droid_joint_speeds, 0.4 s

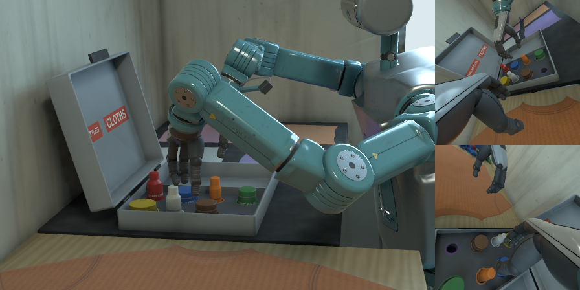R joints 123 7 -86 90 73 -75 59, 564 88 142, 0 0 -100, 88 47 0, 45, tips 15 17 124, 21 76 126, 4 79 125. L joints 93 45 -34 72 92 -104 -44, 604 316 153, 0 1 -100, -34 94 1, 60, tips 15 -9 124, 21 -83 126, 4 -84 126. Torso joints 128. Base. Camera 571 1521 540, -2 -97 -25, -100 3 -3

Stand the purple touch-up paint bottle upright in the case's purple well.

[0.04, 0.64, 0.01, 0.71, -0.01, -0.15, 0.25, 0.55, 0.000, 0.008, 0.001, 0.000, -0.003, 0.000, 0.000, -0.003, 0.000, 0.00, 0.00, 0.00, 0.00, 0.00, 0.00, 0.00, 0.38, 0.000, 0.000, 0.000, 0.000, 0.000, 0.000, 0.000, 0.000, 0.000, -0.001, 0.000, 0.000, 0.000]
